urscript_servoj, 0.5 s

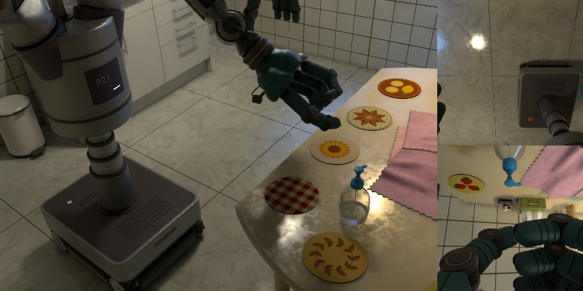R joints -28 66 -27 75 -38 -5 -48, 1049 70 322, 74 20 -64, -25 97 0, 0, tips 0 0 232, 37 18 174, 0 17 173, -37 18 174. L joints 5 25 -6 101 -22 53 93, 653 360 403, 0 0 -100, 0 -100 0, 202, tips 0 120 232, 37 -117 234, 0 -117 234, -37 -117 234. Torso joints 225. Camera 1475 -812 959, -55 59 -59, 77 64 -9
servoj([-0.4874, 1.1600, -0.4704, 1.3111, -0.6564, -0.0902, -0.8409]) # right
rq_move(255) # right
set_thumb([0.000, 0.000, 0.232]) # right
set_index([0.037, 0.018, 0.174]) # right
set_middle([0.000, 0.017, 0.173]) # right
set_ring([-0.037, 0.018, 0.174]) # right
servoj([0.0850, 0.4366, -0.1008, 1.7569, -0.3821, 0.9210, 1.6234]) # left
rq_move(0) # left
set_thumb([0.000, 0.120, 0.232]) # left
set_index([0.037, -0.117, 0.234]) # left
set_middle([0.000, -0.117, 0.234]) # left
set_ring([-0.037, -0.117, 0.234]) # left
set_torso([0.225])

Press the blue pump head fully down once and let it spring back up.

servoj([-0.4904, 1.1591, -0.4693, 1.3118, -0.6557, -0.0864, -0.8403]) # right
set_index([0.037, 0.018, 0.173]) # right
set_middle([0.000, 0.018, 0.174]) # right
set_ring([-0.037, 0.018, 0.173]) # right
servoj([0.0854, 0.4360, -0.1010, 1.7577, -0.3821, 0.9201, 1.6233]) # left
